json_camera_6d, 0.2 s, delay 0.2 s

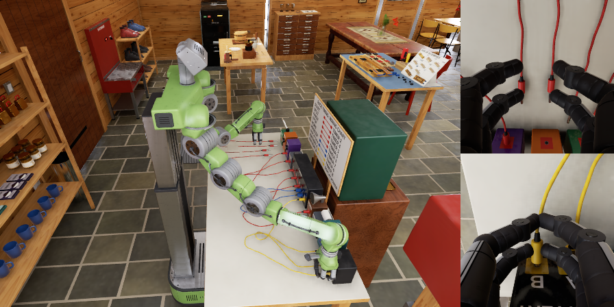R 379 495 1146, 2 82 57, -11 -57 82, 0, tips 18 -2 147, 18 7 147, -18 10 145, -18 -12 145. L 179 -81 1873, 2 82 58, -5 -57 82, 30, tips 18 23 147, 18 -23 147, -18 -23 147, -18 23 147. Base. Camera 1918, -3 -82 -57
{"right": {"position": [0.379, 0.495, 1.146], "rotation": [-0.994, 0.078, -0.076, -0.107, -0.567, 0.817], "gripper": 0.000, "thumb": [0.018, -0.002, 0.147], "index": [0.018, 0.007, 0.147], "middle": [-0.018, 0.010, 0.145], "ring": [-0.018, -0.012, 0.145]}, "left": {"position": [0.179, -0.081, 1.873], "rotation": [-0.999, 0.046, -0.027, -0.048, -0.574, 0.818], "gripper": 0.030, "thumb": [0.018, 0.023, 0.147], "index": [0.018, -0.023, 0.147], "middle": [-0.018, -0.023, 0.147], "ring": [-0.018, 0.023, 0.147]}, "base": [0.000, 0.000, 0.000]}

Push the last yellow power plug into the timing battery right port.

{"right": {"position": [0.394, 0.491, 1.143], "rotation": [-0.994, 0.080, -0.075, -0.107, -0.566, 0.817], "gripper": 0.000, "thumb": [0.018, 0.033, 0.120], "index": [0.018, -0.040, 0.106], "middle": [-0.018, -0.033, 0.112], "ring": [-0.018, 0.032, 0.112]}, "left": {"position": [0.179, -0.081, 1.873], "rotation": [-0.999, 0.045, -0.027, -0.048, -0.573, 0.818], "gripper": 0.030, "thumb": [0.018, 0.023, 0.147], "index": [0.018, -0.023, 0.147], "middle": [-0.018, -0.023, 0.147], "ring": [-0.018, 0.023, 0.147]}, "base": [0.000, 0.000, 0.000]}
